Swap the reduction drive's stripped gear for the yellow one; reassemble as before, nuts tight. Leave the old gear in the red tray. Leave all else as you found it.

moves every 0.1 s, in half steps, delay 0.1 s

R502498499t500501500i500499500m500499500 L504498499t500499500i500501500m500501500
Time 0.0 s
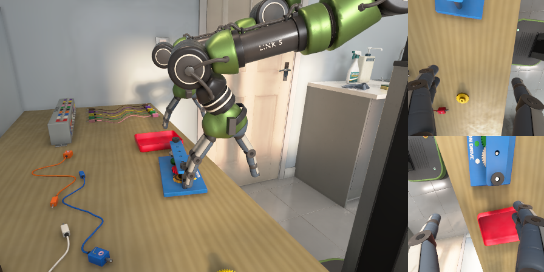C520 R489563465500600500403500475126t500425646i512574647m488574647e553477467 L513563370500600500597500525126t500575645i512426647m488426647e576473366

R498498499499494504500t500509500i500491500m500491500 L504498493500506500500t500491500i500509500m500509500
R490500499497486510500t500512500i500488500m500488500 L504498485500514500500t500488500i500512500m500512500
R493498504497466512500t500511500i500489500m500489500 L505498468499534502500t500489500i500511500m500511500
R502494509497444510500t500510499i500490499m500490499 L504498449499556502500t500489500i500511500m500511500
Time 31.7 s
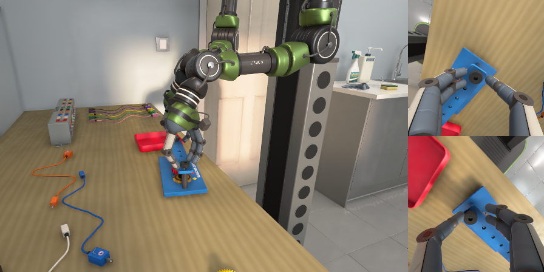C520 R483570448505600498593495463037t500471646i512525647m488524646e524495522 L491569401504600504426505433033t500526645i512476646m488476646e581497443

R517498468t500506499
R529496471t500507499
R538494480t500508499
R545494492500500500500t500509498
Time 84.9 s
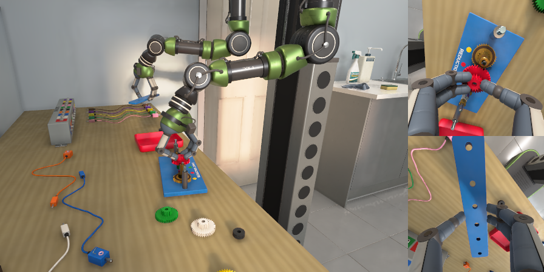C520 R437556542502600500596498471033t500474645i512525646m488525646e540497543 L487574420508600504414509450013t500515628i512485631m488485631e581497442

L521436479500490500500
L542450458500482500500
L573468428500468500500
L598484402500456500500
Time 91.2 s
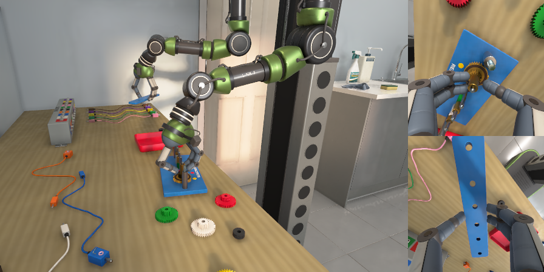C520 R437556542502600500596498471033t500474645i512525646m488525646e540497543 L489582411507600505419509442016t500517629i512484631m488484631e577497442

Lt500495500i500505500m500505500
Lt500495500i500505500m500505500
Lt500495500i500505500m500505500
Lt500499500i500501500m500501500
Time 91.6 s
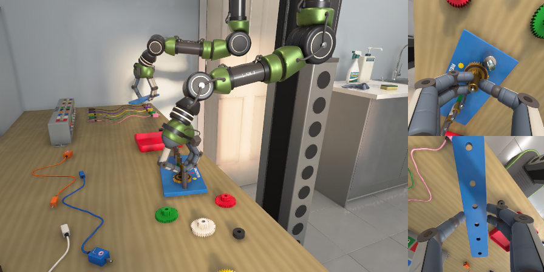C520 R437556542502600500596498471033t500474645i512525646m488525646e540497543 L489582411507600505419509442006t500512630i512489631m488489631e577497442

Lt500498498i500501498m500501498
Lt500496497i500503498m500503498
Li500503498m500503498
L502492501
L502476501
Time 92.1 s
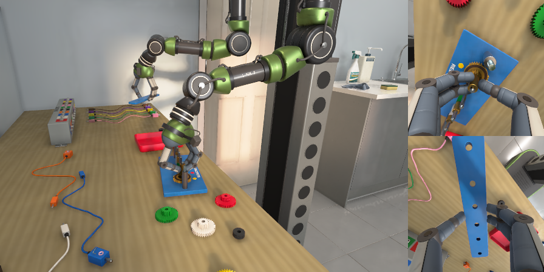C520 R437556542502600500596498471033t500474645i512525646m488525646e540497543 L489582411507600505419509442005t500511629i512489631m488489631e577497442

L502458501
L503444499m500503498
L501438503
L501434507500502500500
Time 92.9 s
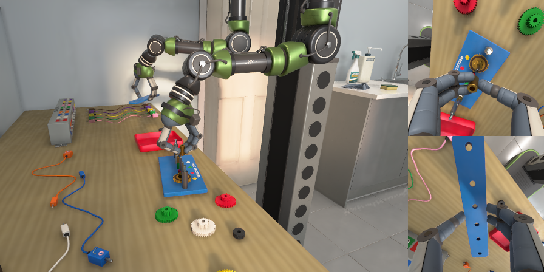C520 R437556542502600500596498471033t500474645i512525646m488525646e540497543 L488568415507600505417508445005t500511629i512489631m488489630e581497442

L497526530500510500500
L500520515
hold
hold
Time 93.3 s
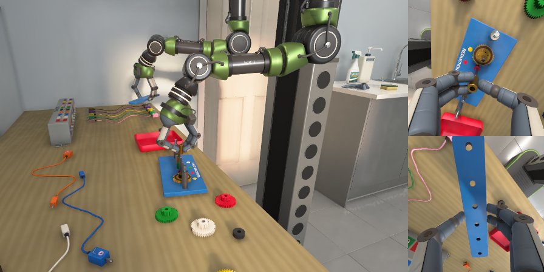C520 R437556542502600500596498471033t500474645i512525646m488525646e540497543 L487572420508600504414509450005t500511629i512489631m488489630e581497442

hold
hold
L500502500502500496500
L500506500503500495500
L500512500503500493500
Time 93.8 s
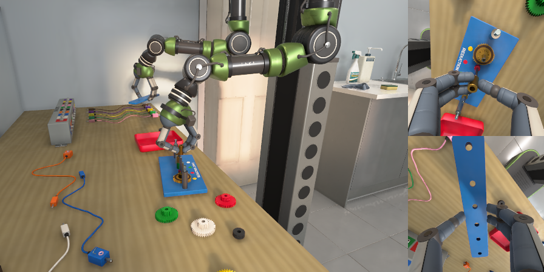C520 R437556542502600500596498471033t500474645i512525646m488525646e540497543 L487572420509600505414510450005t500511629i512489631m488489630e580497442

L500516500
L503524499
L503532499
L503544499
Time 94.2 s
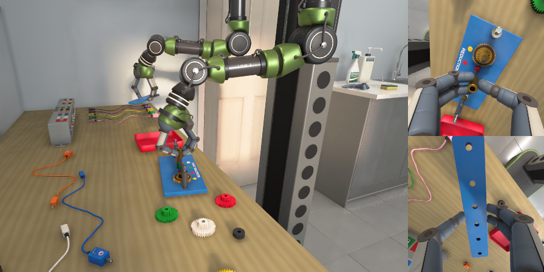C520 R437556542502600500596498471033t500474645i512525646m488525646e540497543 L487576420511599506414513450005t500511629i512489631m488489630e578497441

L502552501
L502550501
L502540501
hold
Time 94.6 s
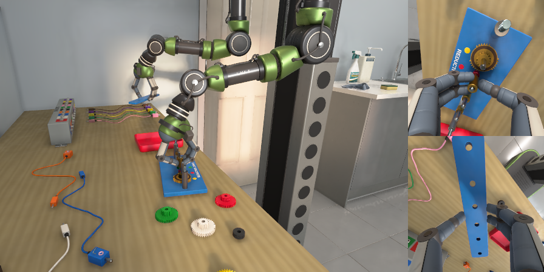C520 R437556542502600500596498471033t500474645i512525646m488525646e540497543 L487583420511599506414513450005t500511629i512489631m488489630e576497441

hold
L503502499
hold
hold
L502500501500498500500t500499499i500502499m500502499
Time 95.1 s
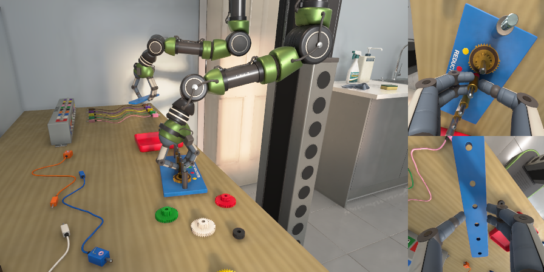C520 R437556542502600500596498471033t500474645i512525646m488525646e540497543 L487585420511599506414512450005t500511629i512489631m488489630e575497441

L502498501t500501500i500501500m500501500
L502484501t500502500i500498500m500498500
L503464499t500503500i500497500m500497500
L503436499t500504500i500495500m500495500
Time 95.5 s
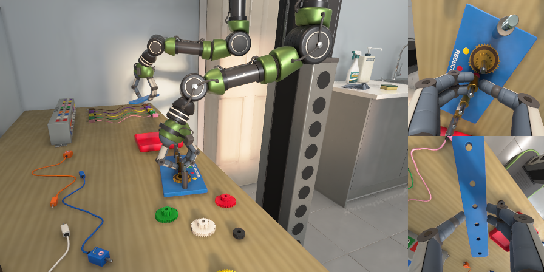C520 R437556542502600500596498471033t500474645i512525646m488525646e540497543 L487584420511599506415512449008t500513629i512488631m488488631e575497441

L503418493t500508500i500492500m500491500
L510428474498492504500t500508501i500492500m500492500
L514454451497486505500
L515498448497484505500m500498500
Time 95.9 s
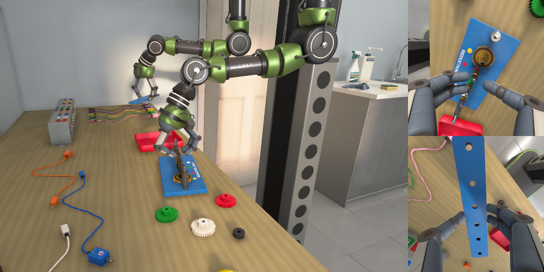C520 R437556542502600499596498471033t500474645i512525646m488525646e540497543 L487572417509599505416511447025t500521629i512479631m488479631e580497442

L514534456497486505500i500499500
L508560473t500501500
L506572487
L503566497
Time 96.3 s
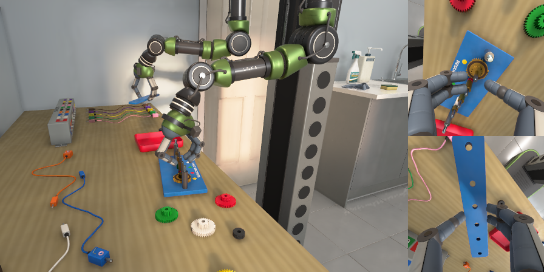C520 R437556542502600500596498471033t500474645i512525646m488525646e539497543 L489579411507600505419509442027t500522630i512478631m488479631e579497442

L502552501
L502532501
L502516501
hold
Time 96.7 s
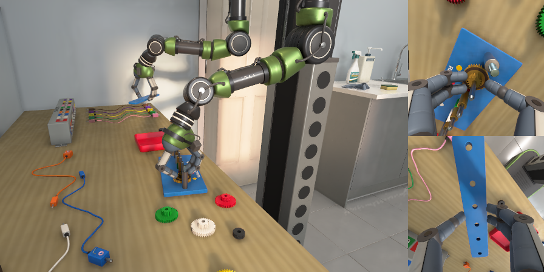C520 R437556542502600500596498471033t500474645i512525646m488525646e540497543 L489586411507600505419508442027t500523630i512478631m488479631e577497441

hold
hold
Lt500495500i500505500m500505500
hold
Lt500495500i500505500m500505500
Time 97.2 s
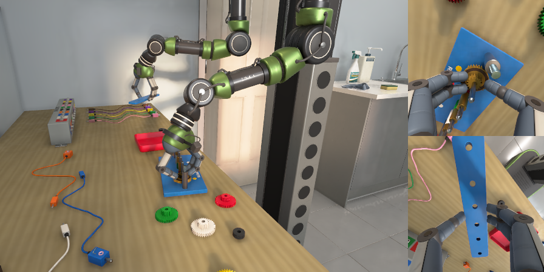C520 R437556542502600500596498471033t500474645i512525646m488525646e540497543 L489586411507600505419508442023t500520630i512480631m488481631e576497441

Lt500495500i500505500m500505500
Lt500495500i500505500m500505500
Lt500499500i500505500m500502500
Lt500499499i500501499m500501499
Lt500496497i500503498m500502498
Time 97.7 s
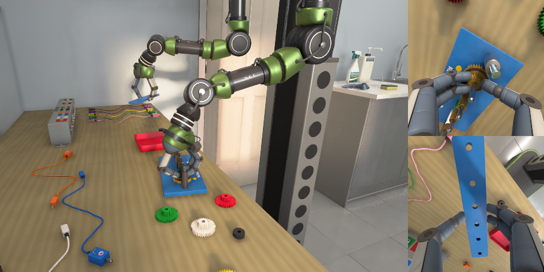C520 R437556542502600500596498471033t500474645i512525646m488525646e540497543 L489586411507600505419508442014t500516630i512485632m488485631e576497441

Lt500494496i500503497m500504497
hold
L502490501i500504497m500504498
L502472501t500495498i500505498
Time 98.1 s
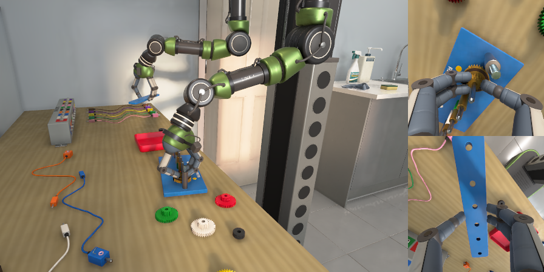C520 R437556542502600500596498471033t500474645i512525646m488525646e540497543 L489586411507600505419508442013t500515628i512485631m488485630e576497441

L502452501
L502438501
L502430501
L503426499
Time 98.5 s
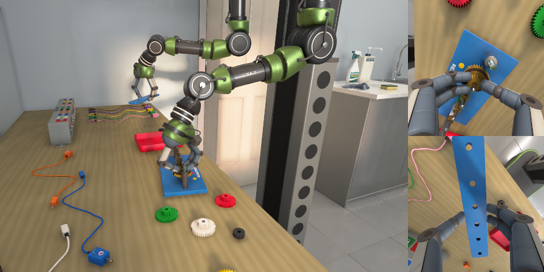C520 R437556542502600500596498471033t500474645i512525646m488525646e540497543 L489579411507600505419508442013t500515628i512485631m488485630e579497442

L500426504
L495428515
L483442545500504500500
L469462585501506498500
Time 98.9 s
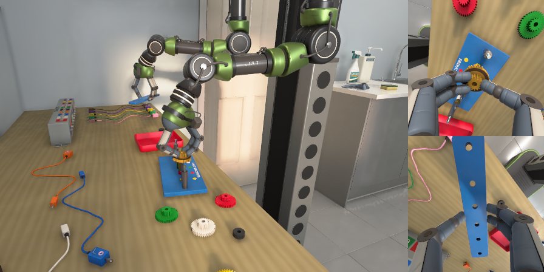C520 R437556542502600500596498471033t500474645i512525646m488525646e540497543 L488568412506600505419508442013t500515628i512485631m488485630e581497442

L454480622501510498500
L444492648500512500500
L440496664500514500500
L439498670502514501500
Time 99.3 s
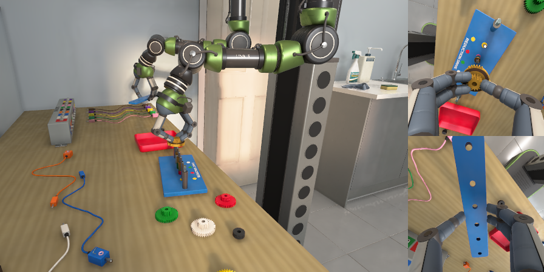C520 R437556542502600500596498471033t500474645i512525646m488525646e539497543 L481565430507600504416508446013t500515628i512485631m488485630e576497441

L438498672502514501500
L437498674502514501500
L437498674502514501500
L437498674502514501500
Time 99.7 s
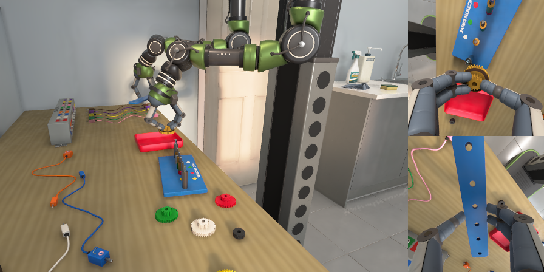C520 R437556542502600500596498471033t500474645i512525646m488525646e540497543 L472565454508600503413508452013t500515628i512485631m488485630e567497442

L441502660502514501500
L450512640502512501500
L464526607
L477544569502506501500
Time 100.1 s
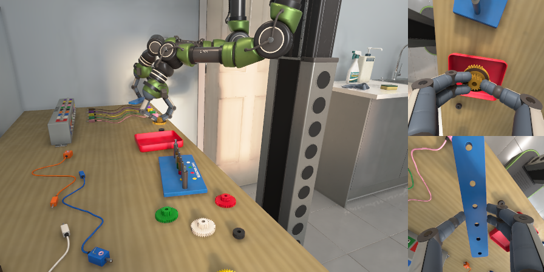C520 R437556542502600500596498471033t500474645i512525646m488525646e540497543 L462566482508600503409508459013t500515628i512485631m488485630e549493453

L490556535t500496499i500505497m500505498
L498560514
L500550504
hold
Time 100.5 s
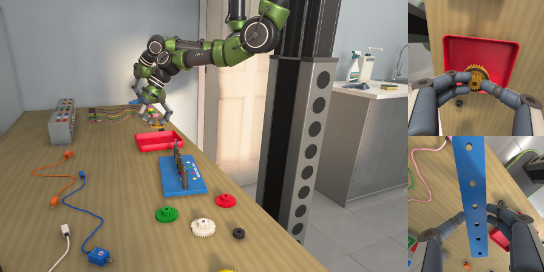C520 R437556542502600499596498471033t500474645i512525646m488525646e540497543 L459575488508600503408508461013t500515629i512485631m488485630e544491456

hold
L503502499
hold
hold
